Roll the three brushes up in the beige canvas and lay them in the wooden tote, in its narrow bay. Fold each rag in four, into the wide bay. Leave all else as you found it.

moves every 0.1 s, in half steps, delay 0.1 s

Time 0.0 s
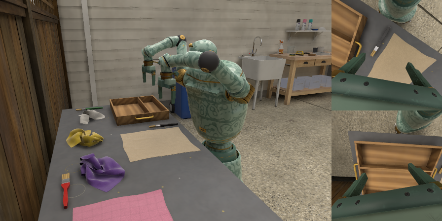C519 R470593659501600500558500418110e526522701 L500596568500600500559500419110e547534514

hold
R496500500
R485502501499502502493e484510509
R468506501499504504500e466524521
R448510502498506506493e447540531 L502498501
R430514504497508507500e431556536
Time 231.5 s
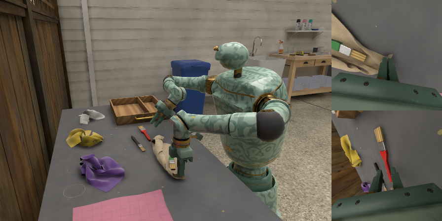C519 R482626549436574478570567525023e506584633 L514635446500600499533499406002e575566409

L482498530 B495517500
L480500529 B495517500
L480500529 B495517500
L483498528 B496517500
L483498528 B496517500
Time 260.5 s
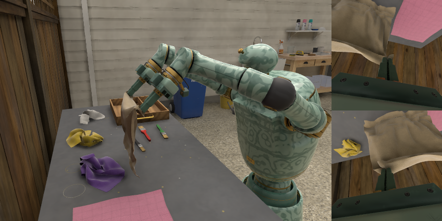C519 R464563480433570477533500406002e521547558 L481564431433570477533500406002e577542407

R546544513505498487500 L546544513503500486500e517496483
R550546515505500487500 L550546515503500486500
R551544517503500486500 L551544517503500486500
R551544517505500487500 L551544517505500487500
R551546517505500487500 L551546517505500487500
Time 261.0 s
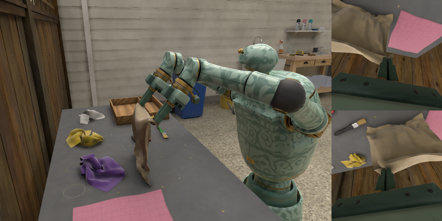C519 R477577485442578479534500406002e520549566 L494577435441578480533500406002e582542401

R550544515505500487500 L550546515505500487500
R549546517504500484500 L550546515504500484500
R549544517506500485500 L549544517504500484500
R551544517506500485500 L549544517506500485500
R552544515506500485500 L551544517505500487500
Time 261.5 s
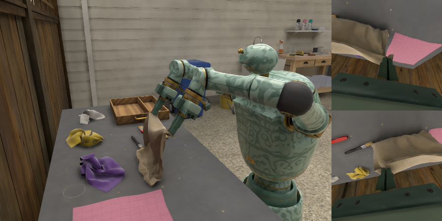C519 R488587489450585482534500406002e520550570 L505588439450585482533500406002e584543399

R552546515504500484500 L551546517506500485500
R551546517504500484500 L551546517504500484500
R551546517506500485500 L551546517504500484500
R551544517506500485500 L552544515506500485500
R552542515506500485500 L552542515506500485500
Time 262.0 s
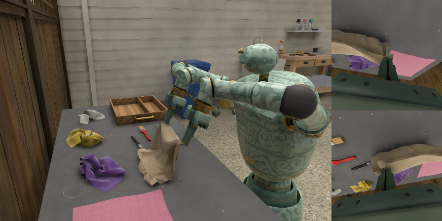C519 R501600493462591486533500406002e519552573 L518600444461591486533500406002e586545396

R551544517506500485500 L552544515506500485500
R551544517506500485500 L551544517504500484500
R551544517504500484500 L551546517504500484500
R549546517504500484500 L549546517506500485500
R549548517506498485500 L549546517506500485500
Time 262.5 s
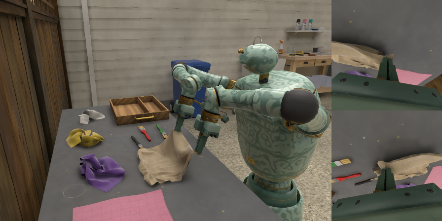C519 R514612498474596491533500406002e519554574 L531612448474596491533500406002e586547395

R550546515506498485500 L547546516506500483500
R548546514506500483500 L547546516504500482500
R547548516504500482500 L547548516504500482500
R547548516504500482500 L549548517506500483500
R547546516506500483500 L547546516506500483500
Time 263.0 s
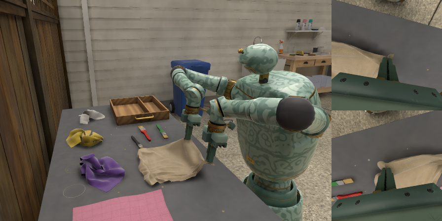C519 R528626503489599496534500406002e517561574 L545626453490599496533500406002e584553393

R544542514506500485500 L544542513506500485500
R536536512505500487500 L536536512505500487500
R527526508502500490500 L526526510504500491500
R518516504502500494500 L517514506
R509506504 L510506502501500498500
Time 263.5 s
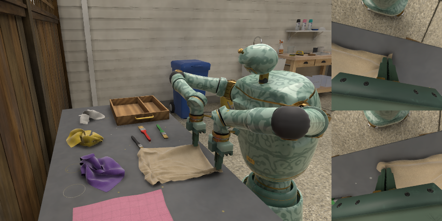C519 R536634505500600500533500406002e516566573 L553634456499600500533500406002e582558393

hold
hold
hold
hold
R502504501 L502502501
R502508501498500499510 L502508501500502500510
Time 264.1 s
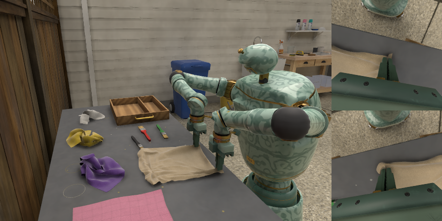C519 R536635505500600500533500406002e515566573 L554635456500600500533500406002e582558393

R502510501498500499508 L504512501498502499507
R502510501500500500510 L504510501498500499517
L502506501500500500500
R502502501
hold
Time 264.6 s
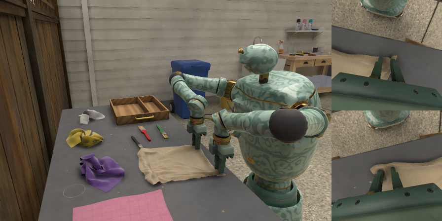C519 R536637506500600500533500406022e515567573 L554637456500600500533500405022e581559393

L502500501
hold
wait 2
R502492501 L500492500
R500486500500500500504 L500484500500500500503
R499474502 L501472498
